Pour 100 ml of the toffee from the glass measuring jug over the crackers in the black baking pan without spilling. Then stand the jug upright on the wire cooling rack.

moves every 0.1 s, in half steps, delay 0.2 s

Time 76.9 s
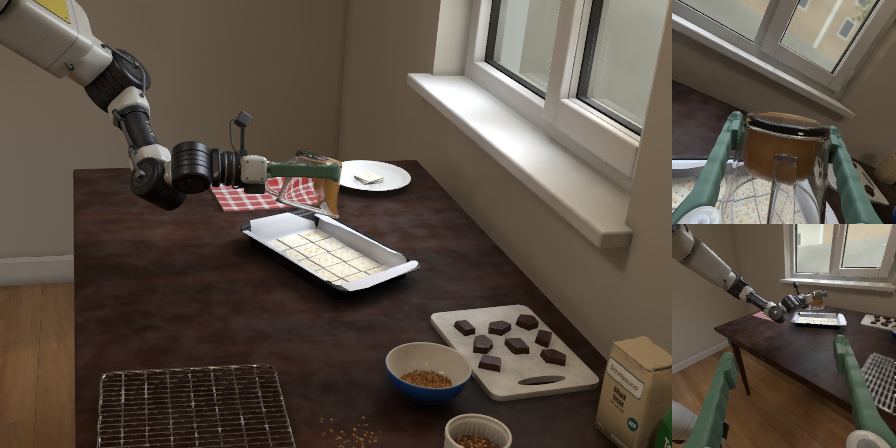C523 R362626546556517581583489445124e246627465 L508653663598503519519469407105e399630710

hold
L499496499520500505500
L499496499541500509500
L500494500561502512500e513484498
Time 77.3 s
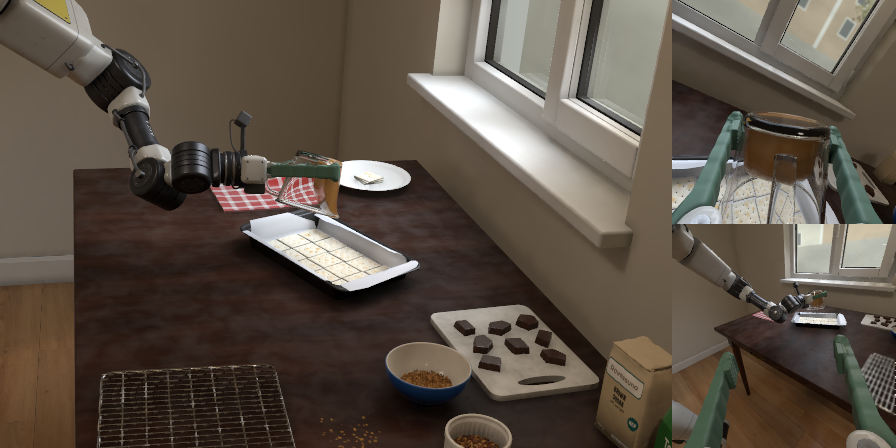C523 R362626546556517581583489445124e246627465 L508653663598503519520471406105e399630710

L499498501571502516500
L499496501562502513500
L499498499541502509500
L501496499506500503500
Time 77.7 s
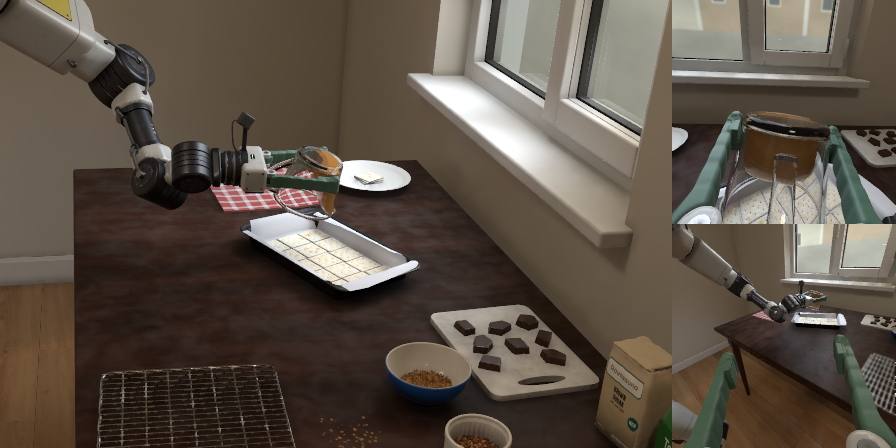C523 R362626546556517581583489445124e246627465 L508653663598503520519519404105e401627709

L499496499472498495500
L499498499445498488500e494508500
L497498500430498486500
L497496500435498487500
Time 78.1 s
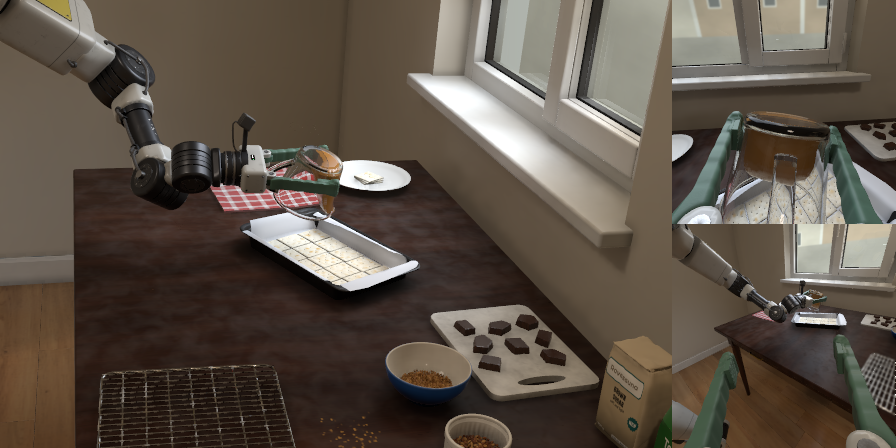C523 R362626546556517581583489445124e246627465 L508653663598503520519514403105e401627709

L499496501453498491500
L500496500493500499500
L499496499533502507500e509488503
L500494500560502513500
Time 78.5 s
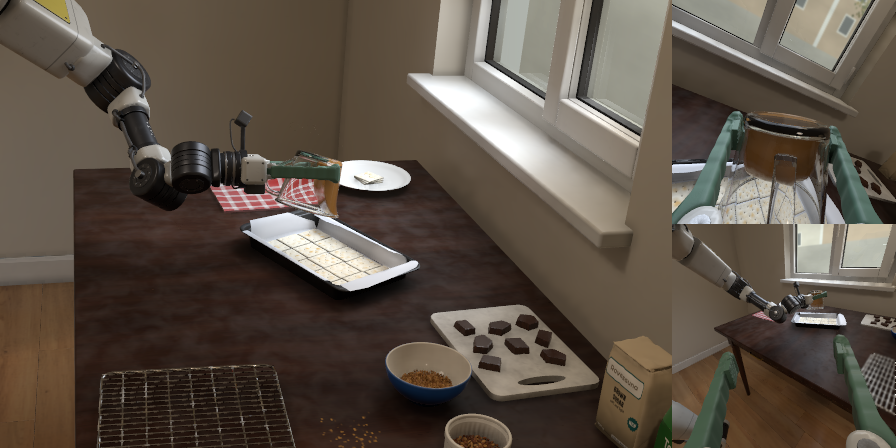C523 R362626546556517581583489445124e246627465 L508653663598503520520474406105e399630709

L500496500571502516500
L500498500562502513500
L500498500541502509500
L499496499506500503500
